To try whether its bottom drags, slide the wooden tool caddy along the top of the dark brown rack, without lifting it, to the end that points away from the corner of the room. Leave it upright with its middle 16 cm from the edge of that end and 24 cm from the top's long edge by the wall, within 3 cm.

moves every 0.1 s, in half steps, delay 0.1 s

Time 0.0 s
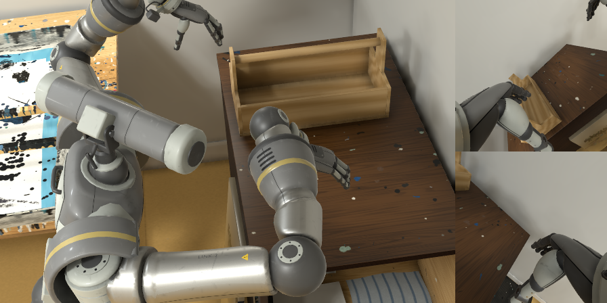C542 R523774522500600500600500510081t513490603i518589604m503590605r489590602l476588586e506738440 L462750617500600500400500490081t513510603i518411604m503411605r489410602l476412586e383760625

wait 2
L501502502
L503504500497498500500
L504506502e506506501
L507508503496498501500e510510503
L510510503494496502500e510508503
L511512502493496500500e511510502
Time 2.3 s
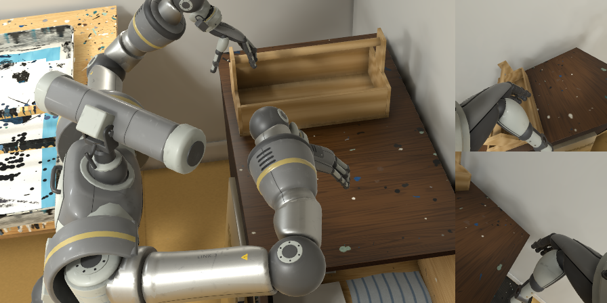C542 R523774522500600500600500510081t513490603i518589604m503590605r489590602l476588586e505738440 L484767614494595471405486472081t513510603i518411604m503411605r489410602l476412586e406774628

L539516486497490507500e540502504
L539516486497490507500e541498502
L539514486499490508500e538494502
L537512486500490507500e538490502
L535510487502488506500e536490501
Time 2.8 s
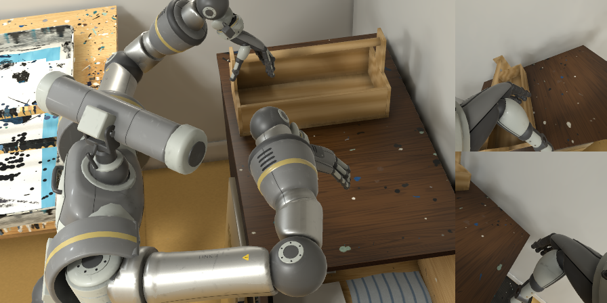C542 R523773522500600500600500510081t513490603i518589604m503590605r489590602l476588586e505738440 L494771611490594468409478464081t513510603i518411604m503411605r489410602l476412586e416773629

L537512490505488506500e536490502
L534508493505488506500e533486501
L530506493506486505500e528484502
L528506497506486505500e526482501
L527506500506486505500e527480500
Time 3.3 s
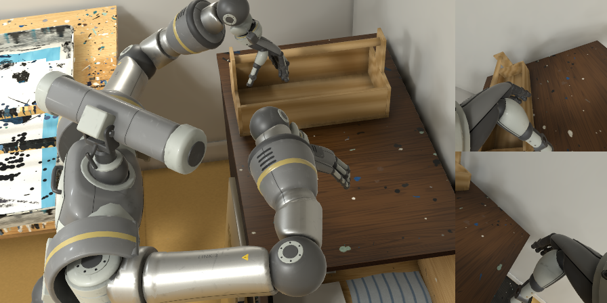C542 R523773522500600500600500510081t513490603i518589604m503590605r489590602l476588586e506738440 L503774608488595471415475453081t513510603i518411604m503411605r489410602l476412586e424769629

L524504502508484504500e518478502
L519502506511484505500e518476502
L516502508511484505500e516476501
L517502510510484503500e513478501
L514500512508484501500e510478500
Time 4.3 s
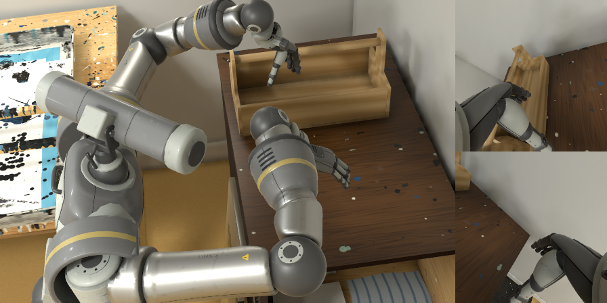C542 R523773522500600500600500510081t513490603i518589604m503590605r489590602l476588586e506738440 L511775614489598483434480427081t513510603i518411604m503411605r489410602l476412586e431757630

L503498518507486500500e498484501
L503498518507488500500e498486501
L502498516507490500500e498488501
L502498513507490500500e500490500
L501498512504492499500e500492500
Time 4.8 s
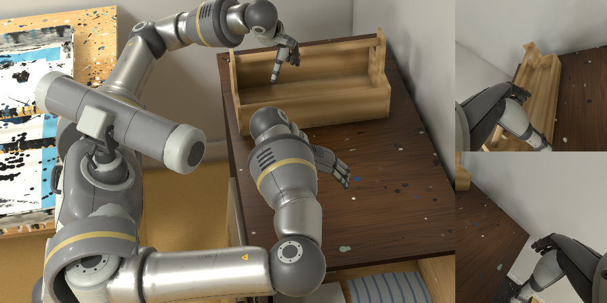C542 R523774522500600500600500510081t513490603i518589604m503590605r489590602l476588586e505738440 L512774619491599489443486419081t513510603i518411604m503411605r489410602l476412586e431754630

L498498511504494499500e500494500
L499500508503494500500e500496500
L500500507503496500500e500496500
Le500496500
L500500503500498500500
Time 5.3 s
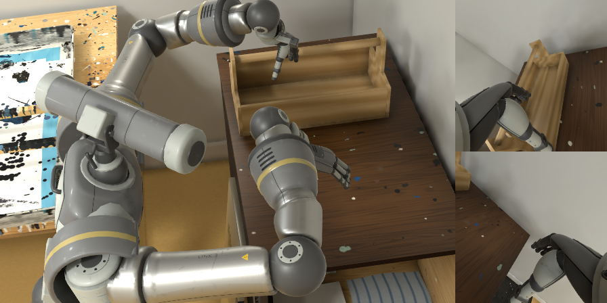C542 R523773522500600500600500510081t513490603i518589604m503590605r489590602l476588586e505738440 L512774622491599492447489416081t513510603i518411604m503411605r489410602l476412586e431752630

hold
hold
hold
R498500484 L513506501500492500500t500497501i500503501m500503500r500503500l500502501
R497500468 L527514503500482503500t500494501i500506501m500507500r500507500l500505503
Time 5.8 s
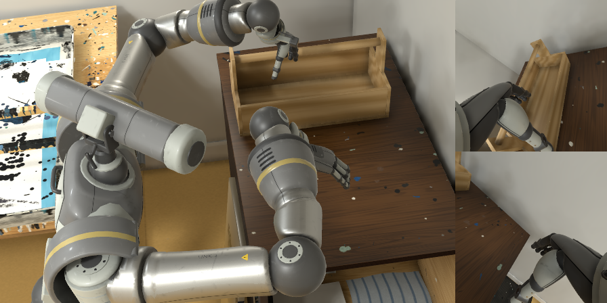C542 R523773521500600500600500510081t513490603i518589604m503590605r489590602l476588586e505738438 L513774622492599492450489414081t513510603i518412604m503411605r489411602l477413586e433752630

R495502449 L542522504501474504500t500491501i500509501m500509500r500509500l500507504
R494500437 L552530507500470503500t500490500i500510500m500510500r500510500l500507503
R492500427 L559538510500468503500t500490500i500510500m500511500r500510500l500508503
R491500423e476502422 L559542514501468504500t500489500i500510500m500511500r500511500l500508502
R492500420e469500419 L559548517501468504500t500498500i500501500m500501500r500506500
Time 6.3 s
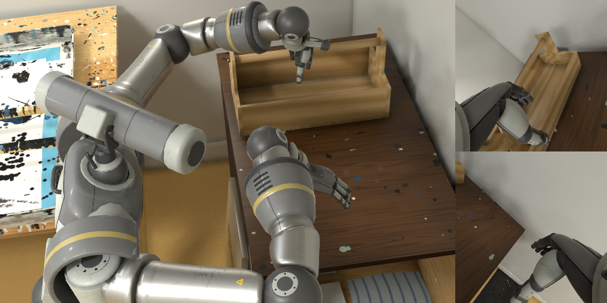C542 R521774504500600500600500510081t513490603i518589604m503590605r489590602l476588586e501739422 L526783624491599489475487404055t513495605i518428606m503427605r490427602l477425591e449756624

R493500421 L554550520500468503500t500486499i500506500m500503500r500506500l500506501
R491500430 L541548522500468503500t500499500i500501500r500501500l500502500
R494500440 L531542522500470503500t500497500i500504500m500505500r500503500l500503500
R497500458 L520532518500474503500t500493499i500504499m500502499
R497500472 L509522513501480502500t502474494i500513498m500506499
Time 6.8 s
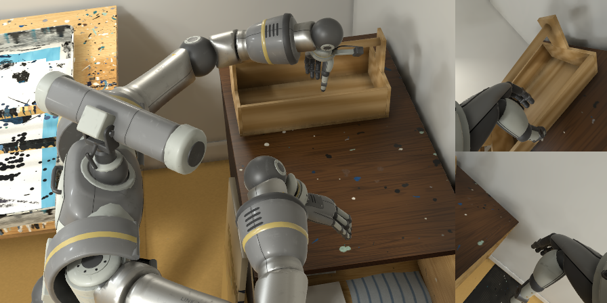C542 R519774487500600500600500510081t513490603i518589604m503590605r489590602l476588586e493741405 L537794629491598485503485401042t513487604i518433605m503432605r490432602l477431592e462760616

R498500487 L502512506500490500500t500499500i500501500m500501500
Lt499509502m500501501
R500500500 L500500500500500500500
Lt500507500
L501502502t500501500i500501500m500502500r500502500l500502500e498492501
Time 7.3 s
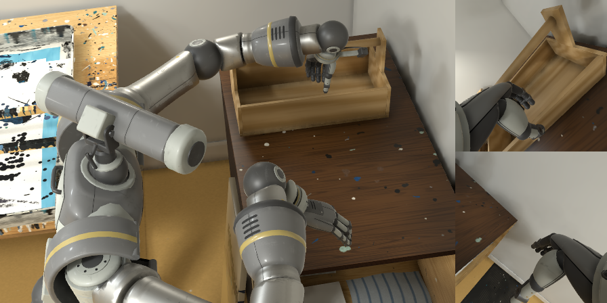C542 R519774485500600500600500510081t513490603i518589604m503590605r489590602l476588586e492742403 L537796630491598485508485401041t512487605i518434605m503434605r490433602l477431592e463760615

L499510508
L496520515t500498500m500502500
R500500500 L498536514t500496500i500501500r500502500l500502500
L500548507t501492499i500504500m500502500r500505500l500505500
L500554500t500497500i500503500m500503500r500503500l500503500
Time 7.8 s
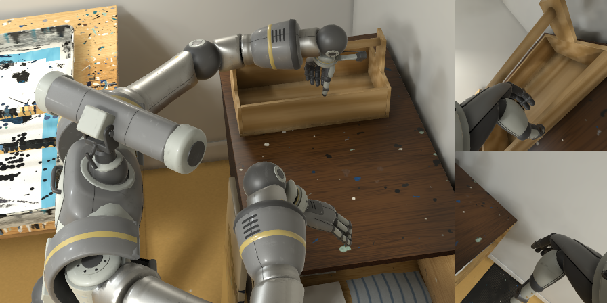C542 R519774485500600500600500510081t513490603i518589604m503590605r489590602l476588586e492742403 L537803633491598485507485401034t513483605i518436605m504436605r490436602l477435592e462762616

L500552500t500497500i500505500m500505500r500505500l500505500
L500542500t500497500i500505500m500505500r500505500l500505500
L500530500t500496500i500505500m500505500r500505500l500505500
L500516500t500496500i500505500m500505500r500505500l500505500
Lt500496500i500505500m500506500r500505500l500505500
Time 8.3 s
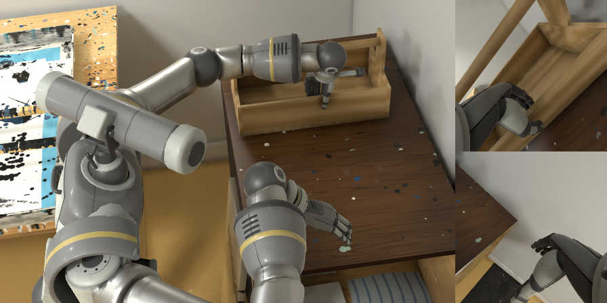C542 R519774485500600500600500510081t513490603i518589604m503590605r489590602l476588586e492742403 L537812633491598485507485401022t513478605i518444605m504444606r490444602l477442592e462766615

Lt500496500i500505500m500506500r500505500l500505500
Lt500496500i500505500m500506500r500505500l500505500
Lt500495500i500505500m500506500r500505500l500505500
Lt499495500i500506500m500506500r500505500l500505500
Lt499495500i500506500m500506500r500505500l500505500
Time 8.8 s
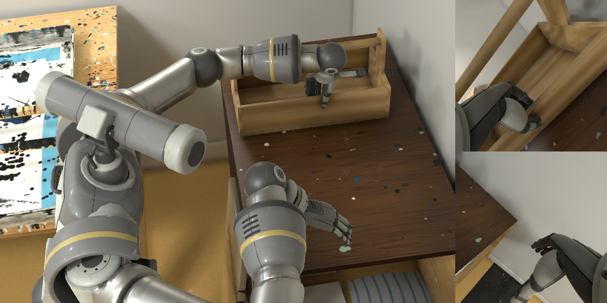C542 R519774485500600500600500510081t513490603i518589604m503590605r489590602l476588586e492742403 L537812633491598485507485401008t513472605i518451606m504452606r490452602l477450592e462766615

Lt500499500i500504500m500502499r500506500l500505500
Lt501493497i500503498m500502498r500506500l500505500
Lt501487495i500505497m500503497r500502499
Lt502483494i499507497m500504498r500504498
Lr501504498
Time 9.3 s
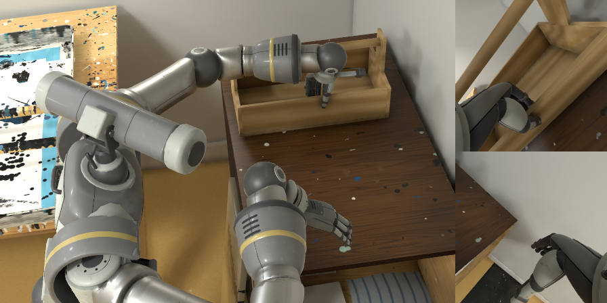C542 R519774485500600500600500510081t513490603i518589604m503590605r489590602l476588586e492742403 L537812632491598485507485401005t513471604i517454605m503454605r489455603l477456592e462766615

Lr501504499l500501500
Le500484503
Lt501484494e499472506
Lr501504498e501468504
Le502470503
Le501470502
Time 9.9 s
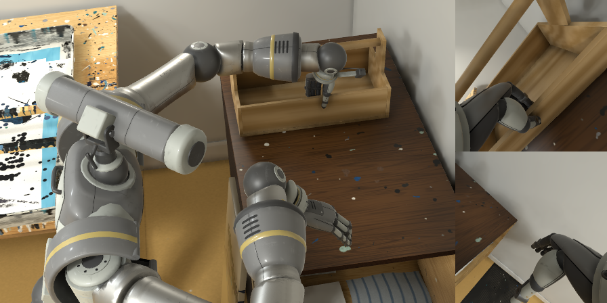C542 R519774485500600500600500510081t513490603i518589604m503590605r489590602l476588586e492742403 L537812632491598485507486401005t513471604i517454605m503454605r490455603l477457592e462760616

Le503470500
Le503468498
Le503468498
Le503472498
hold
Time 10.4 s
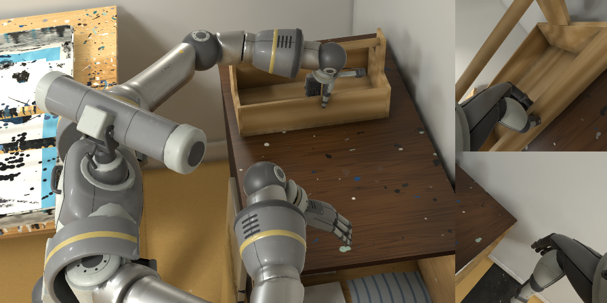C542 R519774485500600500600500510081t513490603i518589604m503590605r489590602l476588586e492742403 L537812633491598485507486401005t513471604i517454605m503454605r490455603l477457592e463752616

hold
hold
L502500489
L506500474
L509500451
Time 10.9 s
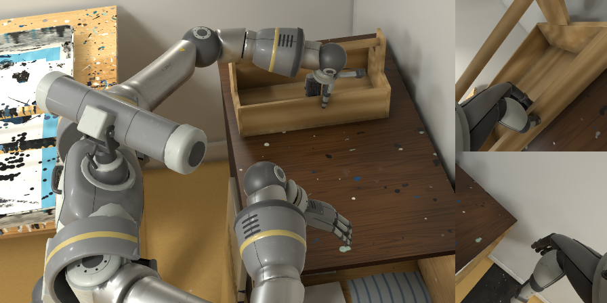C542 R519773485500600500600500510081t513490603i518589604m503590605r489590602l476588586e492742403 L537812630491598485508486401005t513470604i517453606m503453606r490454603l476456592e464752616

L514500431e518494487
L517500414t501486495l501502499e525494480
L522500403e530496473
L522500398e535500470
L521502396e535500467
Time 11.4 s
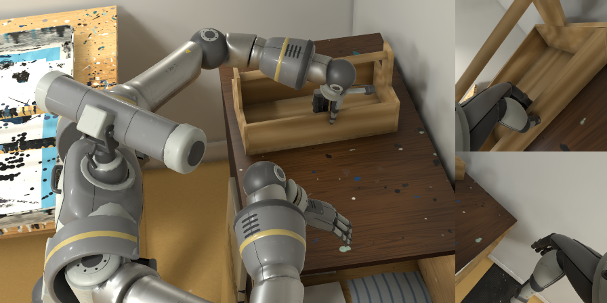C542 R519773485500600500600500510081t513490603i518589604m503590605r489590602l476588586e492742403 L541812611491599485507486401005t513470604i517452606m503453606r490454603l477457592e470751611

L521500396e538500463
L520500394e540502459
L521502396e542504455
L522502398e541504451
L520500397e540504446
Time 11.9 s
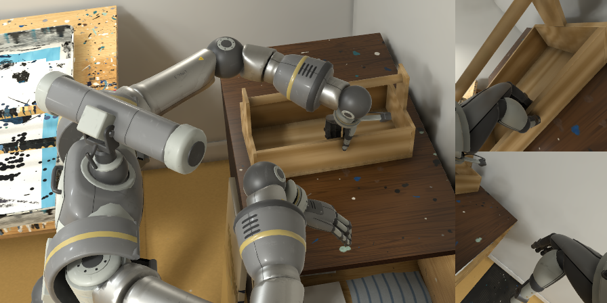C542 R519774485500600500600500510081t513490603i518589604m503590605r489590602l476588586e492742403 L546812586491599485507486401005t513470604i517452606m503453606r490454603l477457592e480751600

L518500396t501487495i500509496r500505497l500501500e540504442
L518502396e540504439
L521502396
L521500396
L520500397
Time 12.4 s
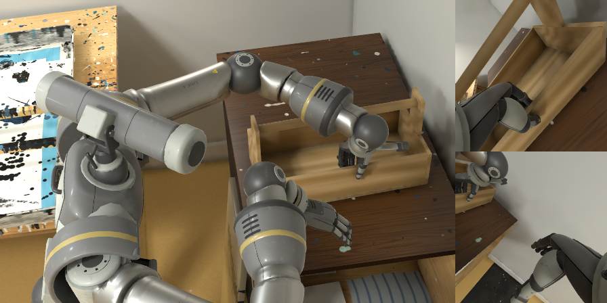C542 R519774485500600500600500510081t513490603i518589604m503590605r489590602l476588586e492742403 L551812561491599485507486401005t513469604i517452605m503453606r489455602l476457592e490752584

L520500397
L519500400e528504419
L518500408e523502422
L514500421e517504431
L510502441e510504446
